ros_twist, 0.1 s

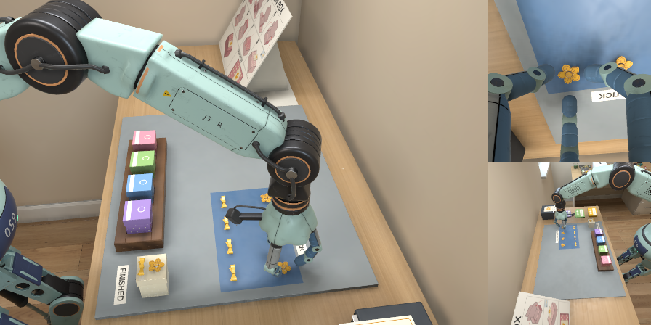R 610 -242 38, 1 -1 -100, 68 73 0, 36, tips 0 -26 147, 22 13 146, -23 13 147. Base. Camera 442 -677 673, 15 74 -66, 98 -20 1

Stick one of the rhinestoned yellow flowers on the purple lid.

twist: {linear: {x: -0.001, y: 0.000, z: -0.026}, angular: {x: 0.00, y: 0.00, z: 0.00}}
gripper: {position: 0.037}
thumb: {thumb_x: 0.000, thumb_y: 0.000, thumb_z: 0.000}
index: {index_x: 0.000, index_y: 0.000, index_z: 0.000}
middle: {middle_x: 0.000, middle_y: 0.000, middle_z: 0.000}
cmd_vel: {linear: {x: 0.000, y: 0.000}, angular: {z: 0.00}}
